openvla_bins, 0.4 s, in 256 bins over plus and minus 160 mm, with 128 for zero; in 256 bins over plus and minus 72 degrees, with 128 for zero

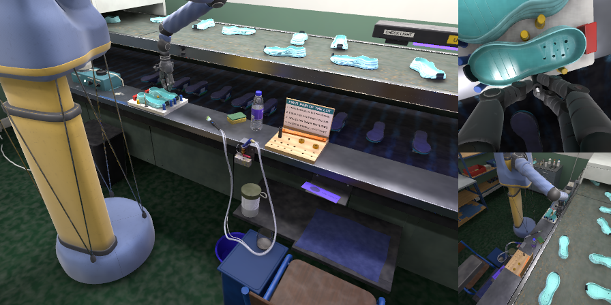R -387 -419 1960, -2 80 60, -61 -48 63, 2, tips 0 -14 176, 15 13 178, -15 9 178. Base. Camera 1562, 1 -83 -55

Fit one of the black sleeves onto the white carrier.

128 128 128 128 128 128 18 128 122 129 128 135 129 128 132 128 128 128 128
